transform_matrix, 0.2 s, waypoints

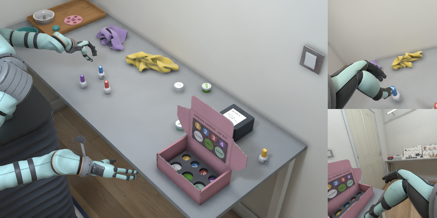R 217 -467 983, 84 7 -53, 16 -98 13, 81, tips 13 -10 103, 18 89 104, 3 90 105. L 509 230 905, 37 -27 -89, -81 -56 -16, 27, tips 13 -20 104, 18 -58 105, 4 -60 105. Base. Camera -256 -1289 2070, 46 59 -67, 79 -61 0
right matrix: 0.512 0.164 0.843 0.217 0.196 -0.978 0.071 -0.467 0.836 0.129 -0.533 0.983; gripper: 0.081; thumb: 0.013 -0.010 0.103; index: 0.018 0.089 0.104; middle: 0.003 0.090 0.105
left matrix: 0.457 -0.810 0.367 0.509 -0.780 -0.564 -0.273 0.230 0.428 -0.161 -0.889 0.905; gripper: 0.027; thumb: 0.013 -0.020 0.104; index: 0.018 -0.058 0.105; middle: 0.004 -0.060 0.105
base: 0.000 0.000 0.000

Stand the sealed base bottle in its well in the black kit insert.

right matrix: 0.512 0.164 0.843 0.216 0.196 -0.978 0.071 -0.467 0.837 0.128 -0.533 0.982
left matrix: 0.449 -0.814 0.368 0.515 -0.809 -0.545 -0.220 0.244 0.380 -0.199 -0.903 0.883; gripper: 0.033; thumb: 0.013 -0.017 0.104; index: 0.018 -0.063 0.105; middle: 0.003 -0.063 0.105
